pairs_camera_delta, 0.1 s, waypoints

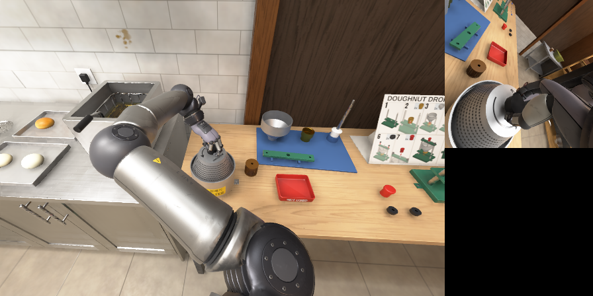R -37 5 642, 0 70 71, 79 43 -42, 29, tips 12 19 104, 20 61 105, 5 60 105, -8 34 49. Base. Head -61 45. Camera 647, 0 -71 -71

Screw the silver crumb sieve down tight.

position x=+1 y=+1 z=+0 rotation rx=-0.2 ry=+43.2 rz=+43.5 grip=-14 thumb thumb_x=+3 thumb_y=+16 thumb_z=-4 index index_x=-1 index_y=-8 index_z=-1 middle middle_x=+0 middle_y=-7 middle_z=-3 ring ring_x=+0 ring_y=+0 ring_z=+0 | base forward=+0 left=+0 turn_left=+0.0 | head pan=+0.2 tilt=+0.0
